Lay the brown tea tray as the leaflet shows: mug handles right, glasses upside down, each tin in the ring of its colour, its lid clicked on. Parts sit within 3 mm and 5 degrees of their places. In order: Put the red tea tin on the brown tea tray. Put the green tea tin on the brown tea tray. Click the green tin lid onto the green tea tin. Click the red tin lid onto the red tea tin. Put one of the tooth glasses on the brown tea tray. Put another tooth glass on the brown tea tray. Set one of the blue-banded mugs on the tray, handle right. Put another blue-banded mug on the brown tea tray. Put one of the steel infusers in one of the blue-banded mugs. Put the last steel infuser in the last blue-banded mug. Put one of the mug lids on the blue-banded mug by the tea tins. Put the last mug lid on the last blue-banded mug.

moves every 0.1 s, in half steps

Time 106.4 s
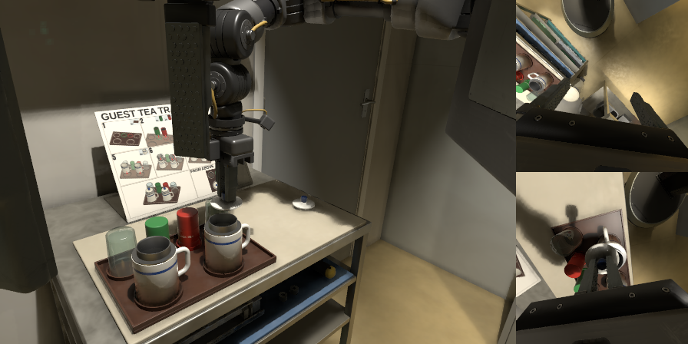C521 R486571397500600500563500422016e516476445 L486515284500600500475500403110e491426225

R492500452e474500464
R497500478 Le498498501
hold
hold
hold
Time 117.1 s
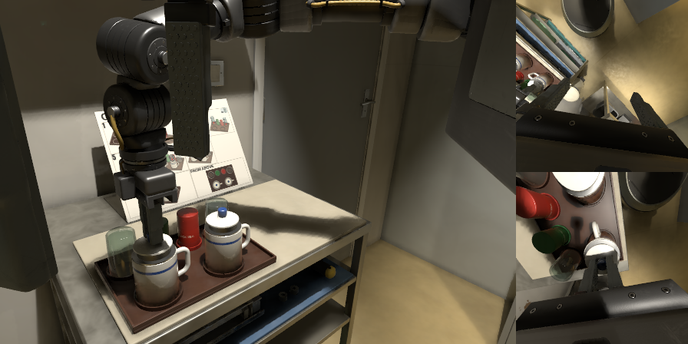C521 R458577370500600500563500422016e498483409 L486515284500600500475500403110e491426225

hold
hold
R502500499
hold
hold
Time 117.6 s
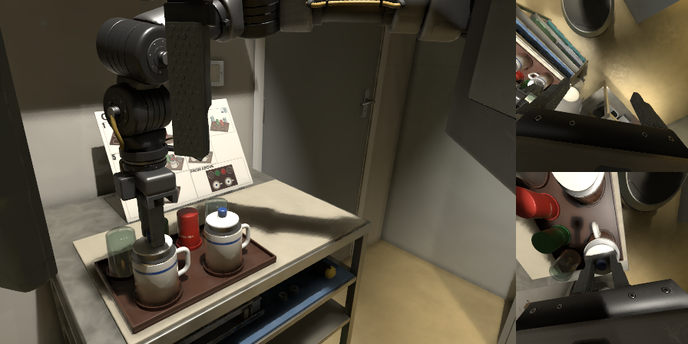C521 R459577370500600500563500422028e498483409 L486515284500600500475500403110e491426225

hold
R500490500
R501478502
R499458502
R499444509500500500540e504454507
R491434524500500500540
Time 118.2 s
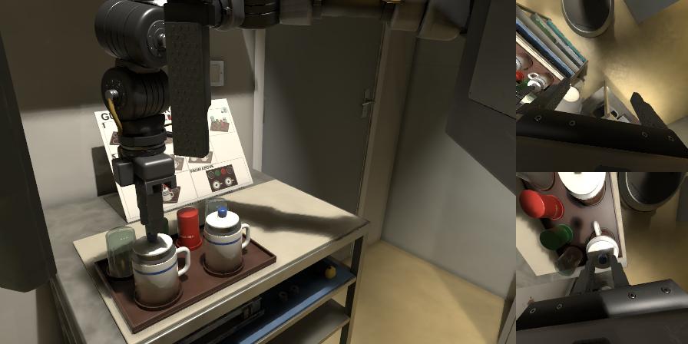C521 R458570371500600500563500422031e499477410 L486515284500600500475500403110e491426225

R484432543500500500539
R478432559e517438528
R477436568e518438526
R480450556
R488468537
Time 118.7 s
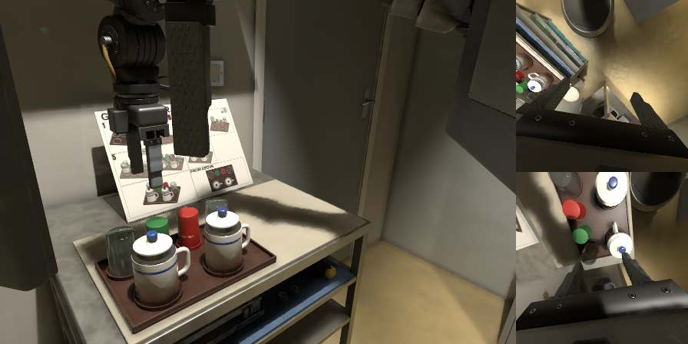C521 R454554384500600500563500422070e502464415 L486515285500600500475500403110e491426225

R495484516
hold
hold
R500500500
hold
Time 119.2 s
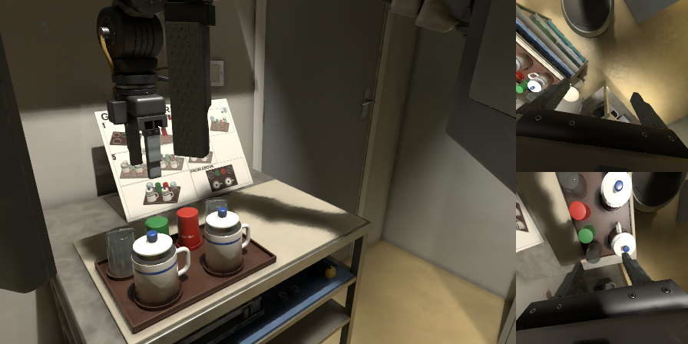C521 R453552386500600500563500422070e503463416 L486515284500600500475500403110e491426225

hold
hold
hold
hold
hold
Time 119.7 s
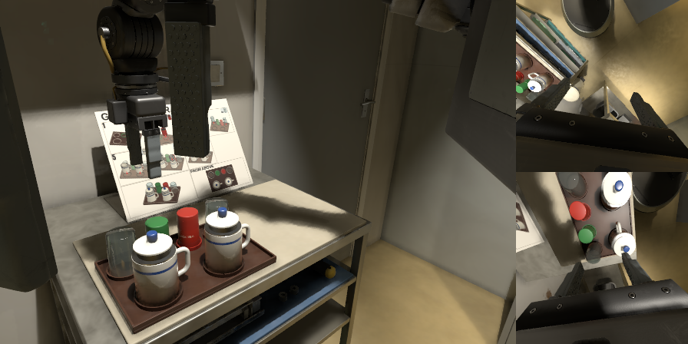C521 R453552386500600500563500422070e503463416 L486515284500600500475500403110e491426225

done
